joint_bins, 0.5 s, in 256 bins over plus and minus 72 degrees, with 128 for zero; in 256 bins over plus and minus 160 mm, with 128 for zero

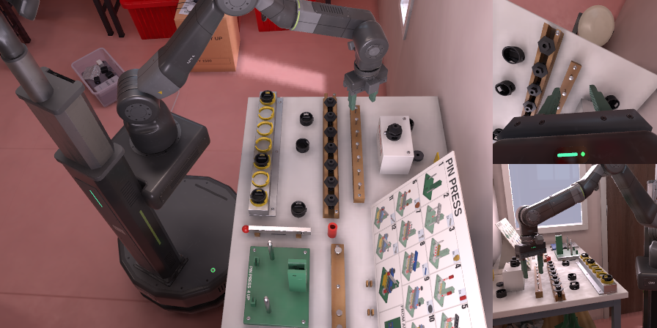R joints 52 53 58 0 68 -106, 400 -537 90, 0 0 -100, 81 -59 0, 56. Torso joints 417. Base. Camera -508 -820 1155, 44 36 -82, 51 -85 -11

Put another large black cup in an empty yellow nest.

134 160 71 128 153 154 131 128 128 128 128
